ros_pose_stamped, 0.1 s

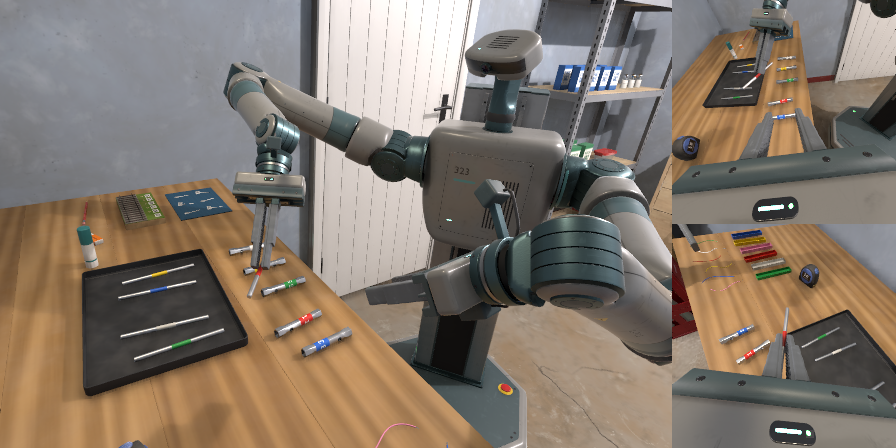R 576 -338 129, 66 24 -71, 34 -94 0, 7. L 631 -91 180, -37 -72 -58, -87 48 -4, 41. Camera 1106 14 509, -84 -33 -43, -39 92 4
right_pose: {position: {x: 0.5765, y: -0.3379, z: 0.1292}, orientation: {x: -0.910, y: -0.162, z: -0.377, w: 0.065}}
right_gripper: {position: 0.0071}
left_pose: {position: {x: 0.6308, y: -0.0905, z: 0.1801}, orientation: {x: 0.444, y: -0.770, z: 0.248, w: 0.386}}
left_gripper: {position: 0.0415}

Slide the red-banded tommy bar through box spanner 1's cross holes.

right_pose: {position: {x: 0.5678, y: -0.3027, z: 0.1368}, orientation: {x: -0.886, y: -0.256, z: -0.372, w: 0.105}}
right_gripper: {position: 0.0000}
left_pose: {position: {x: 0.6284, y: -0.1345, z: 0.1850}, orientation: {x: 0.412, y: -0.812, z: 0.197, w: 0.362}}
left_gripper: {position: 0.0355}
